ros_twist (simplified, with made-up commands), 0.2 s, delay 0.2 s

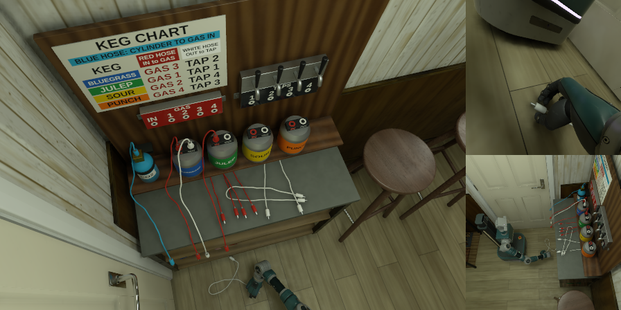R 437 -96 19, -9 -8 -99, -70 71 1, 25, tips 15 27 124, 24 67 125, 6 67 125, -10 40 66, -21 39 60. Base. Camera 400 55 2057, 41 -9 -91, -22 -98 0

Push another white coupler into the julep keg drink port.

twist: {linear: {x: 0.000, y: 0.000, z: 0.000}, angular: {x: 0.00, y: 0.00, z: 0.00}}
gripper: {position: 0.020}
thumb: {thumb_x: 0.000, thumb_y: 0.024, thumb_z: -0.001}
index: {index_x: 0.000, index_y: -0.024, index_z: 0.000}
middle: {middle_x: 0.001, middle_y: -0.013, middle_z: 0.002}
ring: {ring_x: 0.000, ring_y: 0.000, ring_z: 0.000}
little: {little_x: 0.000, little_y: 0.000, little_z: 0.000}
cmd_vel: {linear: {x: 0.000, y: 0.000}, angular: {z: 0.00}}
